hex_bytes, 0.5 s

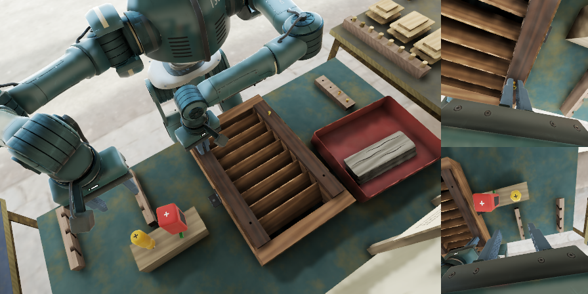R -242 465 161, 0 100 0, -86 0 -51, 56. L -104 644 361, 0 100 0, -81 0 -58, 8. Base. Camera 743, -7 87 49, 100 8 0

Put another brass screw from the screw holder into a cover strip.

8008008008008008007CD8067F885C800800800FFF800800800
